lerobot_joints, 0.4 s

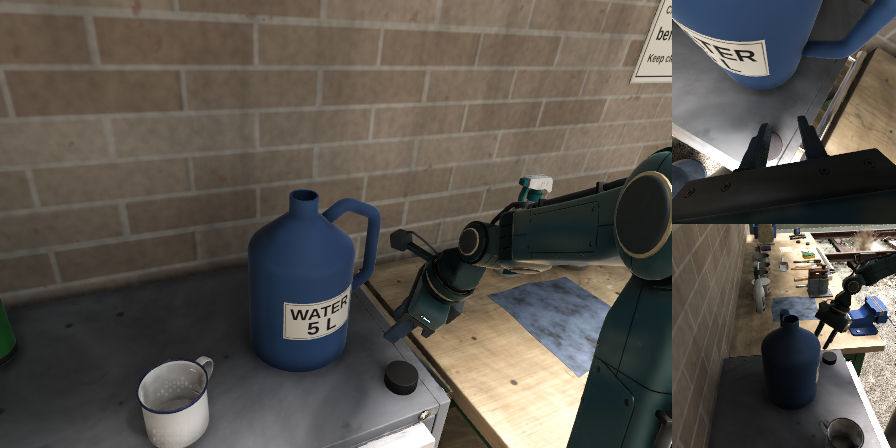R joints 30 6 123 -26 30 -58, 386 -98 88, 43 18 -88, 67 -73 17, 38. Camera -43 244 548, 78 -40 -47, -42 -91 7
{"j1.pos": 30.0, "j2.pos": 5.7, "j3.pos": 123.4, "j4.pos": -25.8, "j5.pos": 30.4, "j6.pos": -57.7, "grip.pos": 35}

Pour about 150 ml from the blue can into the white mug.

{"j1.pos": 35.2, "j2.pos": 5.8, "j3.pos": 125.9, "j4.pos": -34.1, "j5.pos": 16.3, "j6.pos": -48.0, "grip.pos": 35}
